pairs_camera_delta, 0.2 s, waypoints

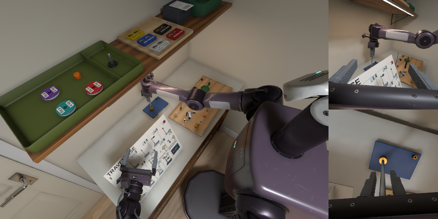R -103 -80 1082, 4 58 81, 34 -78 54, 29. L -95 186 663, 13 -76 63, 99 6 -13, 110. Base. Camera 988, -5 -58 -81

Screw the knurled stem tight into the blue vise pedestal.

R: position x=+21 y=+6 z=-4 rotation rx=+0.0 ry=-0.1 rz=-0.1 | L: position x=+0 y=+0 z=+0 rotation rx=+0.0 ry=-0.1 rz=+0.0 | base forward=+0 left=+0 turn_left=+0.0
